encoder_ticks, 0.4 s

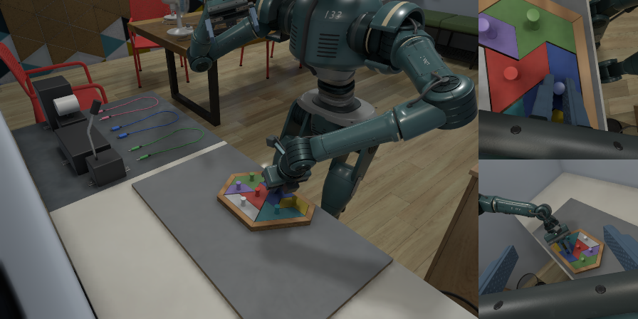R joints 50 34 -10 142 -99 87 31, 355 -79 409, 44 80 -41, 81 -55 -20, 110. L joints 85 49 -114 98 -63 52 -80, 410 156 47, -19 -48 -86, -93 37 0, 13. Torso joints 434. Base. Camera 953 653 653, -52 -63 -57, -76 65 -2
2614,2440,1929,3661,925,3033,2399,110,3015,2607,754,3159,1333,2640,1141,13,434,0,0,2048

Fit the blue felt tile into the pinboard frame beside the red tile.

2614,2440,1929,3661,925,3033,2399,110,3015,2606,753,3159,1332,2640,1143,26,434,0,0,2048
